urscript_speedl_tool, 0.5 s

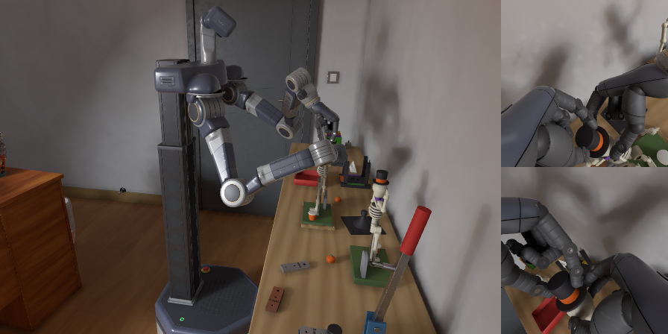R 277 384 1185, -23 41 88, 97 0 26, 30, tips 15 24 124, 23 69 125, 6 67 125, -10 43 56, -22 42 51. L 275 337 1189, 0 100 -3, -97 1 26, 5, tips 1 -33 124, 28 -61 126, 7 -45 70, -10 -41 62, -21 -40 56. Base. Camera 648, 0 35 94, 100 -1 0

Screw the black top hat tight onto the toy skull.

speedl(in_tool([0.000, 0.000, 0.000, 0.00, 0.00, 0.00]), a=5) # right
rq_move(215) # right
set_thumb([0.000, 0.000, 0.000]) # right
set_index([0.000, 0.000, 0.000]) # right
set_middle([0.000, 0.000, 0.000]) # right
set_ring([0.000, 0.000, 0.000]) # right
set_little([0.000, 0.000, 0.000]) # right
speedl(in_tool([0.000, 0.000, 0.000, 0.00, 0.00, 0.00]), a=5) # left
rq_move(217) # left
set_thumb([-0.006, 0.043, 0.006]) # left
set_index([0.005, -0.039, 0.008]) # left
set_middle([0.000, 0.000, 0.000]) # left
set_ring([0.000, 0.000, 0.000]) # left
set_little([0.000, 0.000, 0.000]) # left
set_base([0.000, 0.000, 0.000])
